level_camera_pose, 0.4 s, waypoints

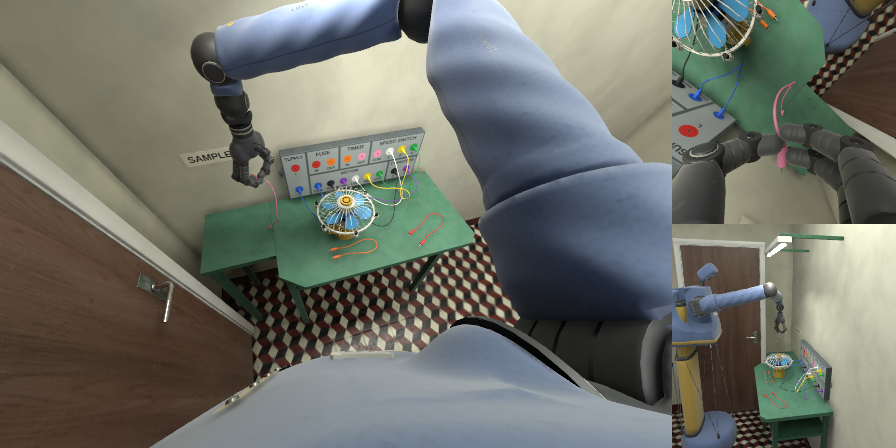R -265 521 582, -4 100 2, -58 0 -82, 0, tips 0 -13 159, 15 4 159, -15 12 161. Base. Head -12 53. Camera 854, 0 80 60, 100 0 0
R434630396496600502442500418000t500500500i500500500m500500500 B500500500 E500500

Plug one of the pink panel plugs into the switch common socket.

R435608396496600503438500422000t500512492i500492495m500488494
